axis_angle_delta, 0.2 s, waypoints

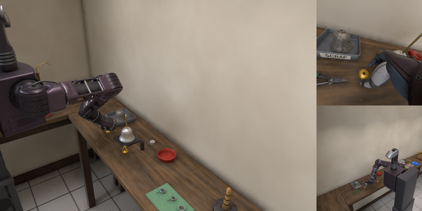R 464 56 27, 21 28 -94, 81 -59 0, 27, tips 12 12 105, 13 67 105, 5 37 62, -8 34 55, -18 33 50. Base. Camera -146 -967 768, 62 64 -46, 72 -69 1

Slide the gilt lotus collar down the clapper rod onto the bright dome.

position: 0.3 0.3 -1.3; rotation: 0.58 -0.82 0.01 0.1; gripper: 1.9; thumb: 0.0 0.6 0.0; index: 0.0 -0.5 0.0; middle: 0.0 0.0 0.0; little: 0.0 0.0 0.0
